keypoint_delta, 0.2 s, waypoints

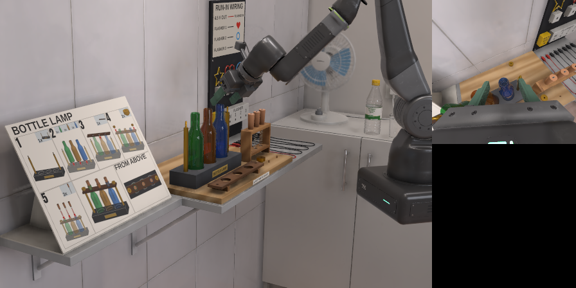R 29 354 1830, -50 69 53, 77 6 64, 64. Camera 586, 0 26 97, 100 -2 0

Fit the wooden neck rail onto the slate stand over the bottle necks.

R498482493510501521531524483
